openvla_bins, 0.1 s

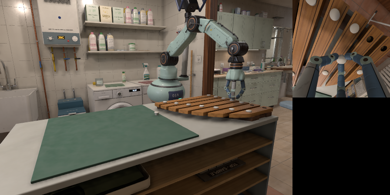R 480 -6 918, 2 98 21, 45 18 -87, 20, tips 0 -16 146, 15 9 146, -17 10 146. Base. Camera 294, -3 -98 -21

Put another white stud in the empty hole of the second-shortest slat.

147 130 126 128 128 128 9 128 128 128 128 128 128 128 128 128 128 128 128
